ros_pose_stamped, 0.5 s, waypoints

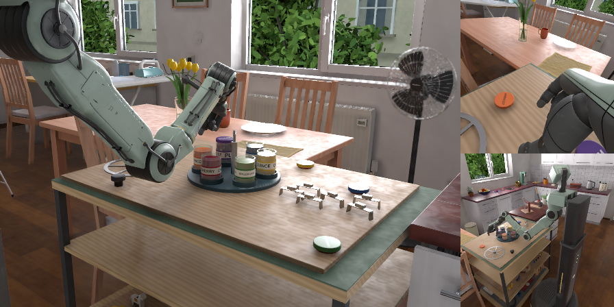R 696 244 112, -20 38 -90, 89 46 -1, 47, tips 20 11 149, 20 102 150, 8 52 90, -13 48 79. Base. Camera -305 -811 457, 71 65 -27, 67 -74 1
pose: {position: {x: 0.6958, y: 0.2440, z: 0.1118}, orientation: {x: -0.509, y: -0.832, z: -0.111, w: 0.188}}
gripper: {position: 0.0474}
thumb: {thumb_x: 0.0196, thumb_y: 0.0105, thumb_z: 0.1486}
index: {index_x: 0.0198, index_y: 0.1019, index_z: 0.1499}
middle: {middle_x: 0.0078, middle_y: 0.0522, middle_z: 0.0896}
ring: {ring_x: -0.0133, ring_y: 0.0480, ring_z: 0.0793}
base: {forward: 0.0000, left: 0.0000, turn_left: 0.000}

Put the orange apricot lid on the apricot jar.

pose: {position: {x: 0.7155, y: 0.3797, z: 0.0656}, orientation: {x: -0.560, y: -0.822, z: -0.060, w: 0.087}}
gripper: {position: 0.0479}
thumb: {thumb_x: 0.0197, thumb_y: 0.0108, thumb_z: 0.1486}
index: {index_x: 0.0198, index_y: 0.1021, index_z: 0.1499}
middle: {middle_x: 0.0078, middle_y: 0.0523, middle_z: 0.0897}
ring: {ring_x: -0.0133, ring_y: 0.0480, ring_z: 0.0794}
base: {forward: 0.0001, left: 0.0000, turn_left: 0.000}
